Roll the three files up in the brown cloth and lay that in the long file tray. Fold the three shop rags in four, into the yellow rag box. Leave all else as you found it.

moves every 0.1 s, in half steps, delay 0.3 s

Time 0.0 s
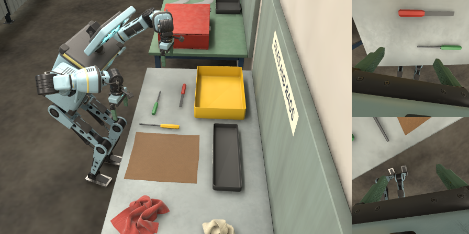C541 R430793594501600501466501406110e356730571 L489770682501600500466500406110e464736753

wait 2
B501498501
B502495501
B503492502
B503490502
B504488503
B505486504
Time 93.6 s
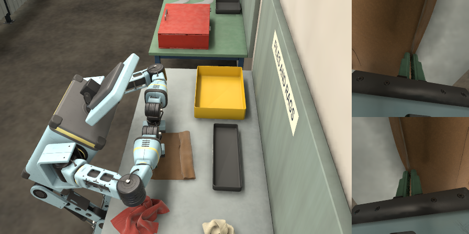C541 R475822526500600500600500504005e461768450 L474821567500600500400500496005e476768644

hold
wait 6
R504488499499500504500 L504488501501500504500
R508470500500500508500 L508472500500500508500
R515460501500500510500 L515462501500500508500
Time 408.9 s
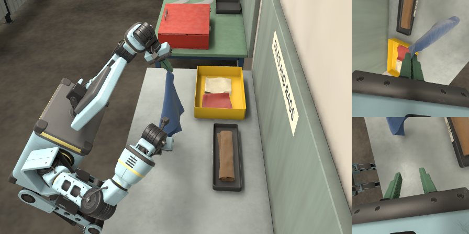C541 R488764502506581558599503486040e435761428 L497719578550587504413549510001e442722628

R505550577529496494500e506554499 L500512500
R505548577527496494500 L500516500
R503530549518496496500
R501510514
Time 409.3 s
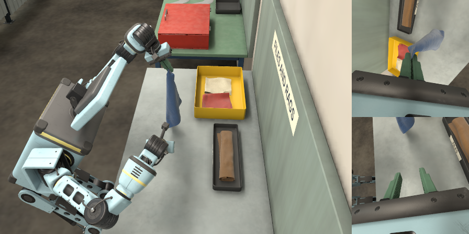C541 R490774516507565575599501490040e436773427 L497721578550587505413549510001e443722629

R500500498502500500500 L500500498
R500500498
hold
hold
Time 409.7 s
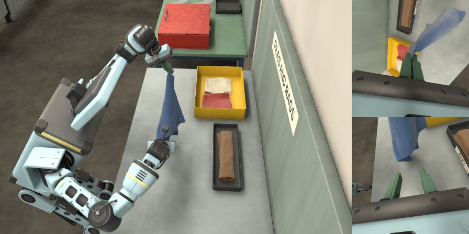C541 R490778522507559581600500491040e437778428 L497722578550587504413549510001e443723630

hold
hold
hold
hold
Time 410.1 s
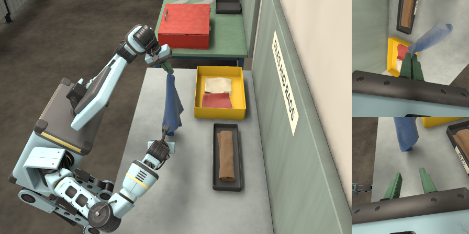C541 R490778522507559581600500491040e437778428 L498722578550587504413549510001e443723630

hold
hold
hold
hold
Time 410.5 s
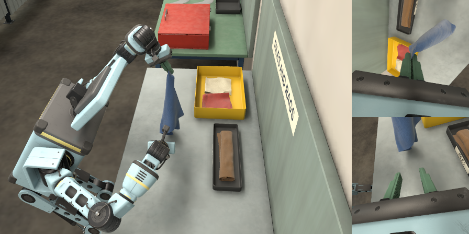C541 R490778522507559581600500491040e437778428 L498722578550587504413549510001e443723630

hold
hold
hold
hold
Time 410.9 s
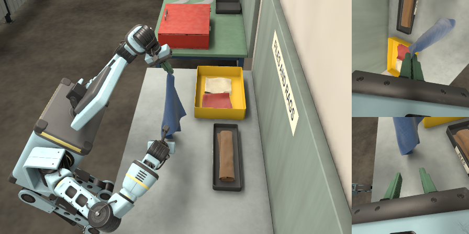C541 R490778522507559581600500491040e437778428 L498722578550587504413549510001e443723630

hold
hold
hold
hold
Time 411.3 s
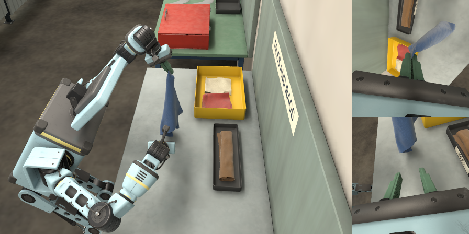C541 R490778522507559581600500491040e437778428 L498722578550587504413549510001e443723630

hold
hold
hold
hold
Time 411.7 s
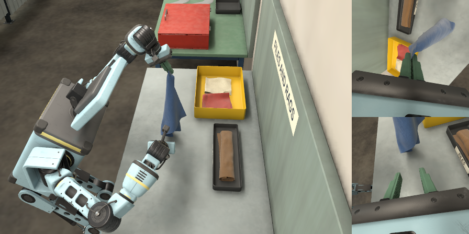C541 R490778522507559581600500491040e437778428 L498722578550587504413549510001e443723630

hold
hold
hold
hold
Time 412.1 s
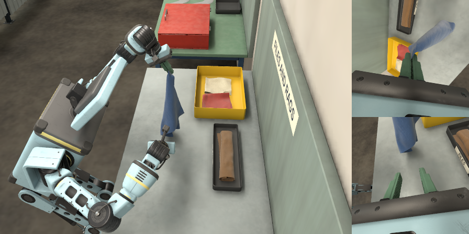C541 R490778522507559581600500491040e437778428 L498722578550587504413549510001e443723630

hold
hold
hold
hold
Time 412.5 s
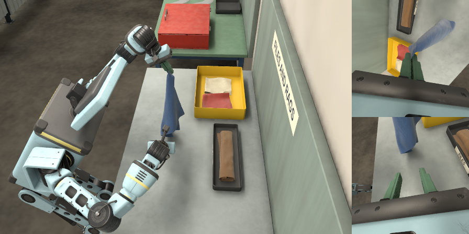C541 R490778522507559581600500491040e437778428 L498722578550587504413549510001e443723630

hold
hold
hold
hold
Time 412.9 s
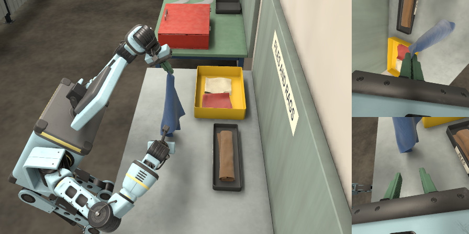C541 R490778522507559581600500491040e437778428 L498722578550587504413549510001e443723630

L500494500506510501500
L500488500511520502500
L500486500513524501500
L500490500514524499500
L500494500516528500500
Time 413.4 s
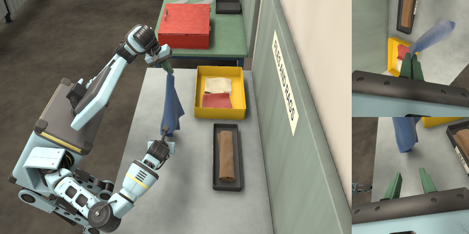C541 R490778522507559581600500491040e437778428 L498721578549587504414548516001e443723629

R500500502 L500498500517532502500
R500498502 L500500500517532502500
R501498504502498500500 L500500500519532502500
R501496506 L500498500519534502500
